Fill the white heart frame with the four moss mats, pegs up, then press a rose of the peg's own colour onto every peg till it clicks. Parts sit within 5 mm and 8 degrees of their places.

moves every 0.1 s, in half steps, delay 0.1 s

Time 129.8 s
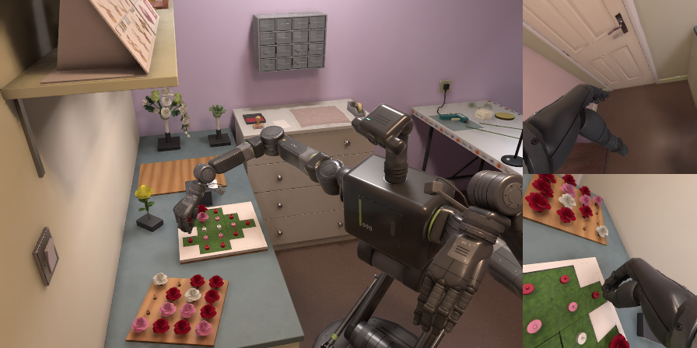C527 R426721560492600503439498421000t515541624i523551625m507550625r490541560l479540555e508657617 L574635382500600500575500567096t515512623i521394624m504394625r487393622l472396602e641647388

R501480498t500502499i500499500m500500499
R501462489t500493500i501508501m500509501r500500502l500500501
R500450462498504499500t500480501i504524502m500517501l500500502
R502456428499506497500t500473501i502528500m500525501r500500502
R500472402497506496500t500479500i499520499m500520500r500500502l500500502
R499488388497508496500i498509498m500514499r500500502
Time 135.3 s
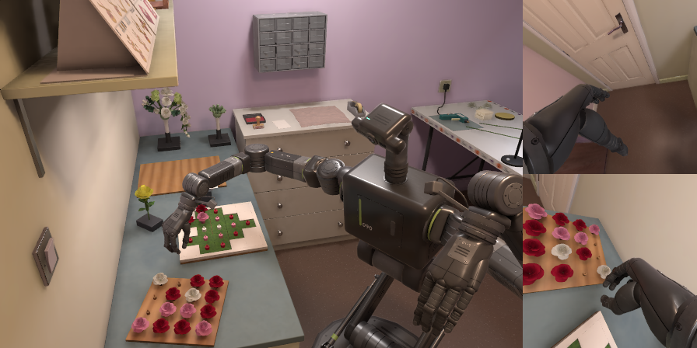C527 R425712526498600499433498426014t515531624i523559626m506561625r490540566l479539559e491667601 L574635382500600500575500567096t515512623i521394624m504394625r487393622l472396602e641646388

R504498620500494500500t500504500i500494500m500495500
R506500616499492502500t500504500i500494499m500495500
R505510614499492502500t500504500m500495500e548470542
R504524598499494502500t500504500i500498500m500495500e538486531
R503540567499496502500t500504500e519492515
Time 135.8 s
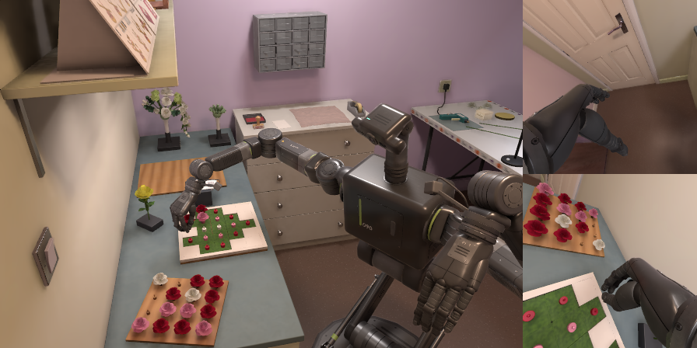C527 R426714554498600498437497422000t516537624i524551625m506553625r490540566l479539559e505658615 L574635382500600500575500567096t515512623i521394624m504394625r487393622l472396602e641647388

R502544530499496502500t499504500e504500505
R503536506t499504500e496506498
Rt500504499i499497499m500497499r500500499e498504499
Rt501509497i499495498m499495498r500500497l500500498
R503498499t501507497i499496498m499496498l501500497
